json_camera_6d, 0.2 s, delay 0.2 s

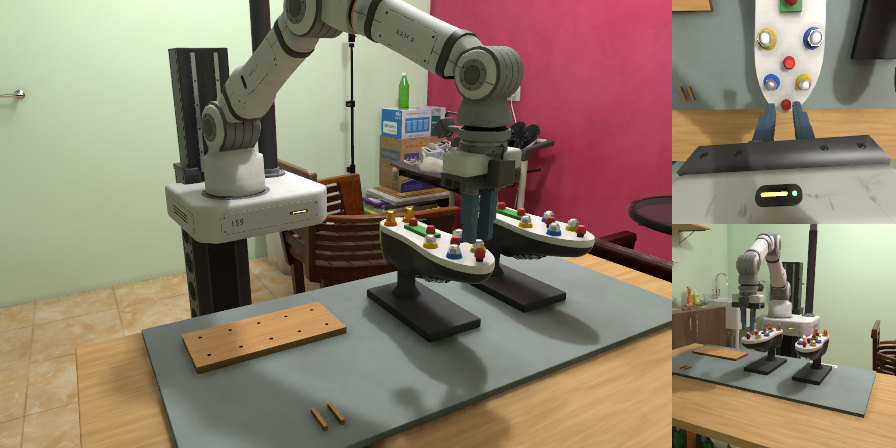R 207 12 750, 2 95 31, 85 -18 50, 22. Base. Camera 445, -2 -95 -30
{"arm": {"position": [0.207, 0.012, 0.750], "rotation": [-0.528, -0.251, 0.811, 0.849, -0.176, 0.498], "gripper": 0.022}, "base": [0.000, 0.000, 0.000]}

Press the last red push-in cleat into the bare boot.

{"arm": {"position": [0.136, -0.033, 0.773], "rotation": [-0.509, -0.259, 0.821, 0.861, -0.176, 0.478], "gripper": 0.064}, "base": [0.000, 0.000, 0.000]}
